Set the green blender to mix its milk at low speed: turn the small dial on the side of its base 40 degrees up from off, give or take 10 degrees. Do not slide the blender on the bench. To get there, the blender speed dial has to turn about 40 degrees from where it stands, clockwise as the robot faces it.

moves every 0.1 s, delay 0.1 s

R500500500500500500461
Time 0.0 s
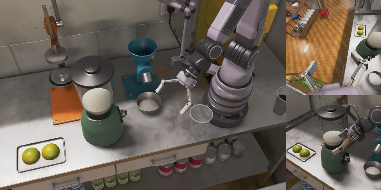C550 R520681390444568453435498576092

R498503502501500500500
R496508504502501501500
R492517509505502502500
R487526514508504504500
R483535518511505505500
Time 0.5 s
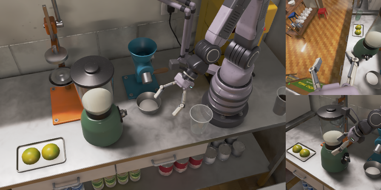C550 R517685393441569458437493577065

R481540521513506505500
R480543523514507506500
R481543524515507506500
R482541523515506506500
R483540524516506507500
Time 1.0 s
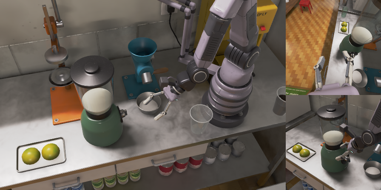C550 R507707404431570482447468579053

R484538523515506508500
R485537523515506508500
R486536523515505508500
R487536524516504508500
R487536524515503509500
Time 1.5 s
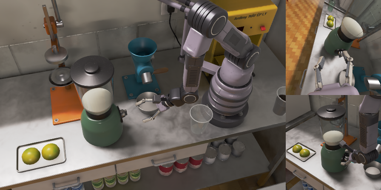C550 R500726417421561508461440570053

R487535523514503510500
R489532522513503509500
R492527519511502508500
R494520514508501506500
R496514509505500504500
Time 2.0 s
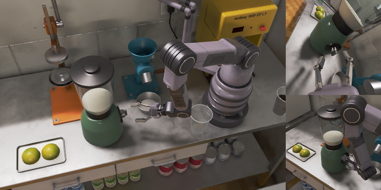C550 R494743428414545524474421555053

R498507505
R500503502501500501500
hold
hold
R499500500
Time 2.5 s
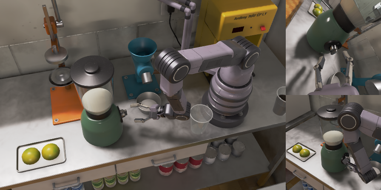C550 R493745430413541526477418552053

R492503503
R485507506
R480510507
R479511507499501500500
R483508506
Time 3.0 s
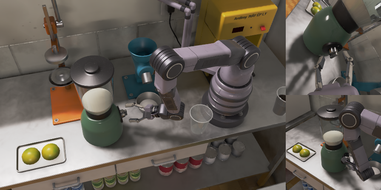C550 R487748432413541526477418552053

R489505503
hold
hold
R500500500
R500500500500500500469
hold
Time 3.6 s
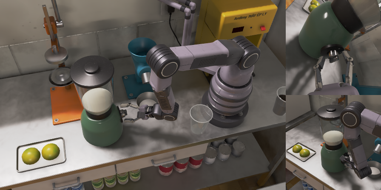C550 R483750434413542526477418553053

hold
hold
hold
hold
hold
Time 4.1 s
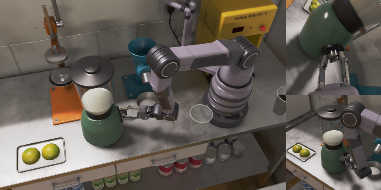C550 R483751433413542526477419553032

hold
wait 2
R500499501496500498500
R499499501491501497500
R499498502486501495500
R499498502483501494500
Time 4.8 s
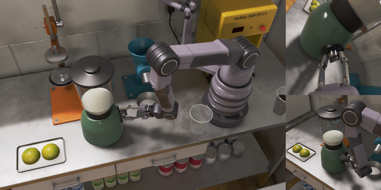C550 R483750433414545524475422558032

R499499502481501493500
R499499502481501493500
R499499502481501493500
R499499502481501493500
R499499502481501493500
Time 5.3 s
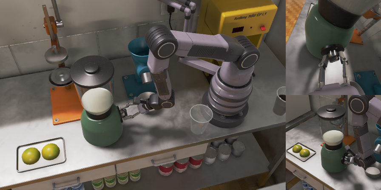C550 R483750434420560508470449580032

R500499502481501493500
R500500501484501495500
R500500501489501496500
R500500500494500498500
R500500500
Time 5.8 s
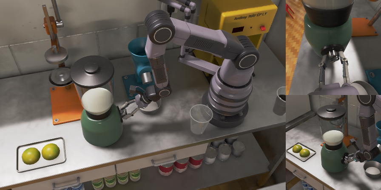C550 R483750435426567491468477592032

hold
hold
R500500500500500500510
hold
hold
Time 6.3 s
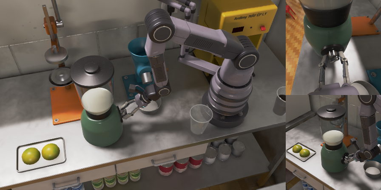C550 R482750435427567490468479592032

hold
R500500500500500500540
R503497500500500500540
R506493501500500499540
R511485502500500499540
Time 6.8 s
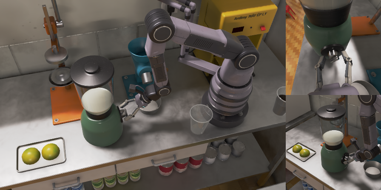C550 R483749435427567490468479592052

R517476503500500498500
R518468502500500497500
R516465502501500496500
R512470501501500496500
R508479501500500496500
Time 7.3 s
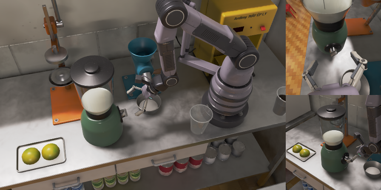C550 R490736436430571490467480592092

R503488500
hold
hold
hold
hold
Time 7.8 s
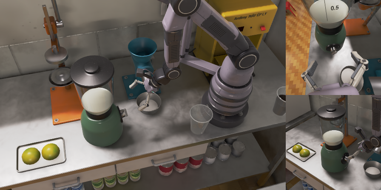C550 R492730436432573490466482592092

hold
hold
hold
hold
hold
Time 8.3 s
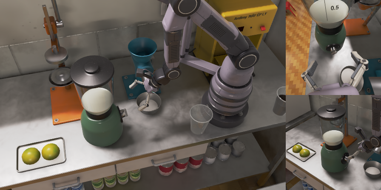C550 R492730436432573490466482592092

hold
hold
hold
hold
hold
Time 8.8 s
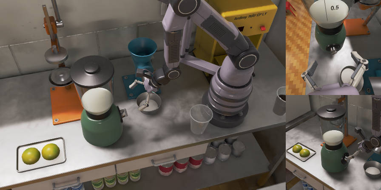C550 R492730436432573490466482592092

hold
hold
hold
hold
hold
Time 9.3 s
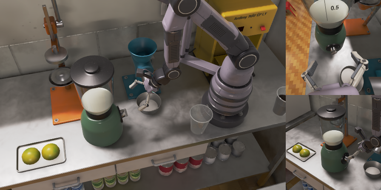C550 R492730436432573490466482592092

done
